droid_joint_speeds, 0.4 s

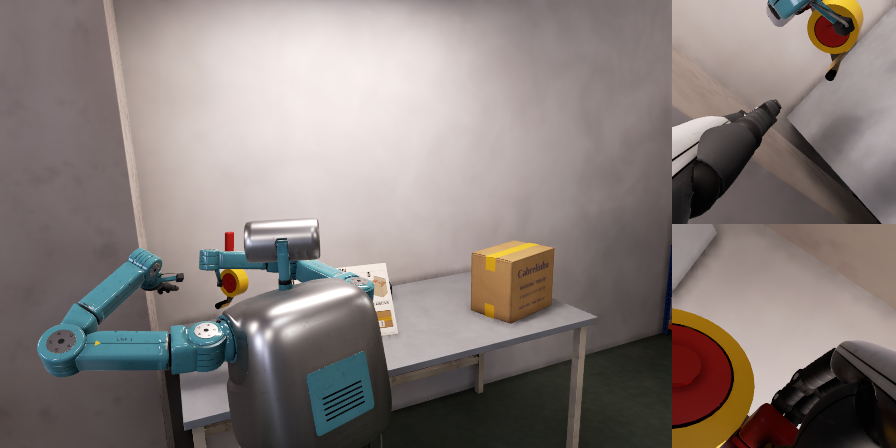R joints 111 -4 -84 66 16 -102 -1, 677 -75 1133, 37 -90 -22, 92 39 -5, 16, tips 16 28 124, 23 60 126, 7 59 125. L joints 122 73 -70 132 93 -83 42, 432 246 1092, 9 -3 -100, -93 35 -9, 30, tips 55 -104 75, 27 -144 97, 4 -153 102. Torso joints 206. Base. Camera -918 578 1607, 79 -58 -21, -60 -80 -5

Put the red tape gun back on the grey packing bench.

[-0.30, -0.05, -0.10, -0.15, 0.03, -0.04, 0.37, 0.98, 0.000, 0.000, 0.000, 0.000, 0.000, 0.000, 0.000, 0.000, 0.000, 0.00, 0.00, 0.00, 0.00, 0.00, 0.00, 0.00, 0.70, 0.000, 0.000, 0.000, 0.000, 0.000, 0.000, 0.000, 0.000, 0.000, 0.001, 0.000, 0.000, 0.000]
